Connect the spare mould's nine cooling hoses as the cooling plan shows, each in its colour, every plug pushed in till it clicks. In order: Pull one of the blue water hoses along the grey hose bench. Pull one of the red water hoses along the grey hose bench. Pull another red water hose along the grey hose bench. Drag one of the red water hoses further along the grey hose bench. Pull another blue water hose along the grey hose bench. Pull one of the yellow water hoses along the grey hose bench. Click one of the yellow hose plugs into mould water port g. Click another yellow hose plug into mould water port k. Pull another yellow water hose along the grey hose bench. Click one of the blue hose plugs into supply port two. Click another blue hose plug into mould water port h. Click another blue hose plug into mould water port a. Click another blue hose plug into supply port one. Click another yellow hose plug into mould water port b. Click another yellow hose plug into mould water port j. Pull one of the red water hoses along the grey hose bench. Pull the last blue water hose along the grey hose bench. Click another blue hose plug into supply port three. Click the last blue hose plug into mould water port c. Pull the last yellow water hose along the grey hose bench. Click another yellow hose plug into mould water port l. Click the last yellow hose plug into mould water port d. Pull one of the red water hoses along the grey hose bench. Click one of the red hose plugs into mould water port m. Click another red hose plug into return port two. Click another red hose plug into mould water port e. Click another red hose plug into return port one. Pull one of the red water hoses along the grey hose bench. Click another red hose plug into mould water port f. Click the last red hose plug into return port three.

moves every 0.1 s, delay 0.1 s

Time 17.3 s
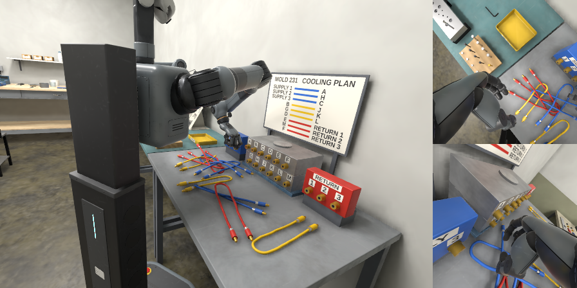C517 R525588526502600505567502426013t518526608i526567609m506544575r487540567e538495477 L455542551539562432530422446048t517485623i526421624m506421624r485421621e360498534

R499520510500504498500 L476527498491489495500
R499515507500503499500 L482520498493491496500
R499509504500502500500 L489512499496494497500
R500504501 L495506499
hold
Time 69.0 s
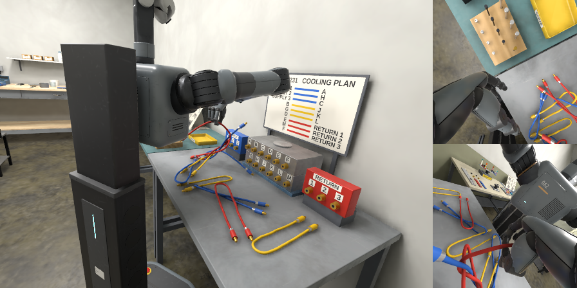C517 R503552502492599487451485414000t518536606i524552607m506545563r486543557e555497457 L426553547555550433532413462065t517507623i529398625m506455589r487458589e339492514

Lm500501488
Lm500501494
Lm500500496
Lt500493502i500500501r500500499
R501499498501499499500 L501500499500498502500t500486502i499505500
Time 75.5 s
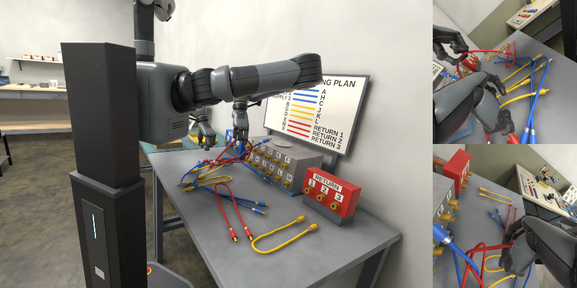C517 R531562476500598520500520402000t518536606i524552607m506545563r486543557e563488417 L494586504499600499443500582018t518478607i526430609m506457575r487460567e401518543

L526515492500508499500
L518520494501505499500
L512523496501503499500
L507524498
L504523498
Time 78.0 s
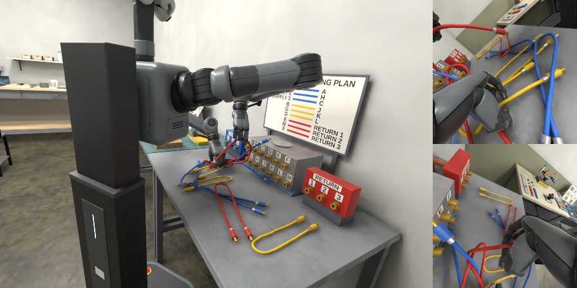C517 R531562476500598520500520402000t518536606i524552607m506545563r486543557e563488417 L505606501500600500451500587002t518469607i525444609m506457575r487460566e415531538

Lt499496500i499506499
Lt499496500i499506499
Lt500495500i500501499
Lt500492497i499508495m500500499r500500499
Lt502484492i499516489m500500497r500500497
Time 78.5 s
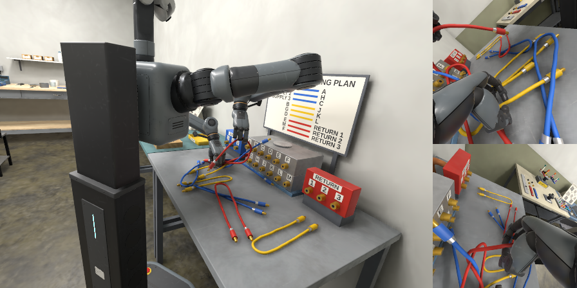C517 R531562476500598520500520402000t518536606i524552607m506545563r486543557e563488417 L505606501500600500451500587000t518466608i525445610m506456574r487460566e415531538

Lt503479487i498522483
Lm500500497r500500497
Li499521484m500500497r500500497
Lm500500497r500500497
Lm500500497r500500497
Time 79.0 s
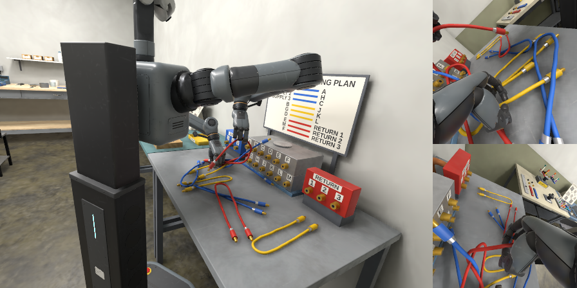C517 R531562476500598520500520402000t518536606i524552607m506545563r486543557e563488417 L505606501500600500451500587000t518465608i524446610m506456570r487460561e415531538

Lm500500497r500500497
Lm500500497
Lm500500497r500499498
L499497501m500500497
L498494501m500499498r500499499
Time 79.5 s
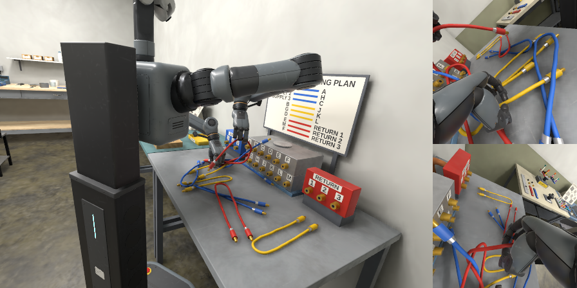C517 R531562476500598520500520402000t518536606i524552607m506545563r486543557e563488417 L504606501500600500451500587000t518465608i524446610m506456565r487459558e415530538

L497492502r500499499
L497492503m500499499r500499499
R502499497500501500500 L497492502r500499499
R504499493500502500500 L497493502r500499499
R506499489500503500500 L498495501
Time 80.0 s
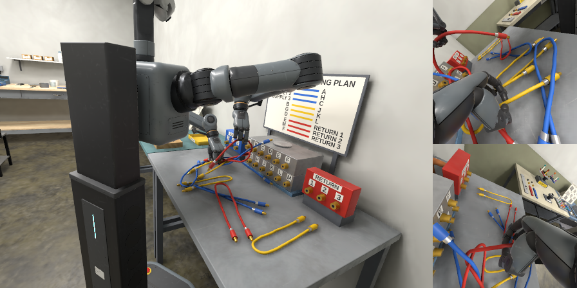C517 R532562475500598520499520402000t518536606i524552607m506545563r486543557e563488415 L503602502500600500451500587000t518465608i524446610m506455563r486458556e413528539

R509499486500504500500
R510500484500505500500
R510500484500505500500
R510499484500504500500
R510499484500504500500
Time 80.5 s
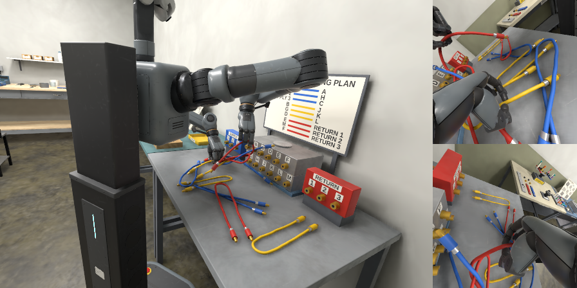C517 R538562467501598521491521403000t517536606i524552607m506545563r486543557e561487404 L503601502500600500451500587000t518465608i524446610m506455563r486457556e412528539

R510499485499505499500
R510499485499505499500
R510499484500505500500
R509499484500505500500
R507499487500504500500
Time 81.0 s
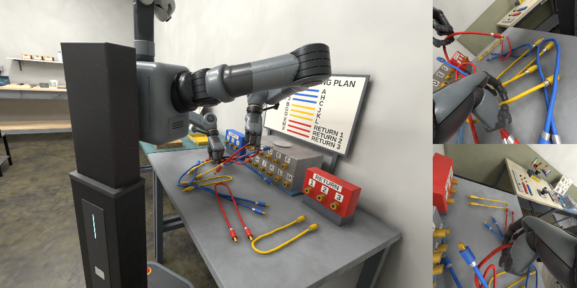C517 R544562458503598520482520404000t517536606i524552607m506545563r486543557e557485394 L503601502500600500451500587000t518465608i524446610m506455563r486457556e413528539

R505500491500503500500
R503500495
R501499499
hold
hold
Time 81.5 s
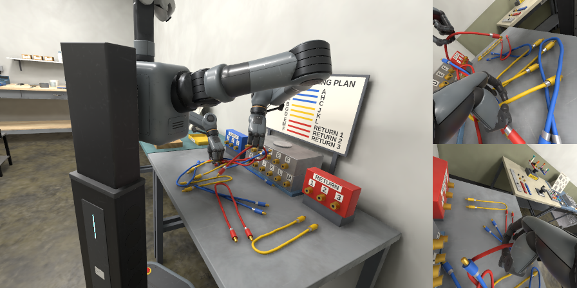C517 R546562456504598520480520404000t517536606i524552607m506545563r486543557e555485391 L503601502500600500451500587000t518465608i524446610m506455563r486457556e413528539

hold
hold
hold
hold
hold
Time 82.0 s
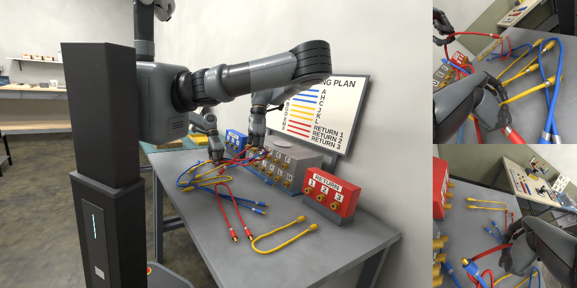C517 R546562456504598520480520404000t517536606i524552607m506545563r486543557e555485391 L503601502500600500451500587000t518465608i524446610m506455563r486457556e413528539

hold
hold
hold
hold
hold
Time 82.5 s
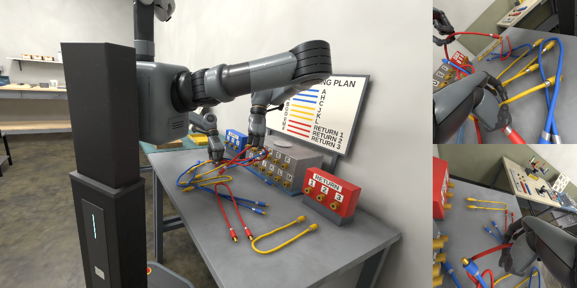C517 R546562456504598520480520404000t517536606i524552607m506545563r486543557e555485391 L503601502500600500451500587000t518465608i524446610m506455563r486457556e413528539

hold
hold
hold
R501499496500501500500
R503498492500503500500
R504498488500504500500
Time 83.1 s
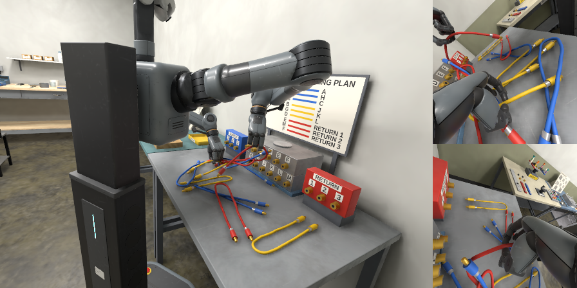C517 R546562455504598519479520404000t517536606i524552607m506545563r486543557e554484389 L503601502500600500451500587000t518465608i525446610m506455563r486457556e413528539

R505498485500505500500
R505497484500506500500
R505497484500506499500
R506498484500506499500
R506498483500506500500
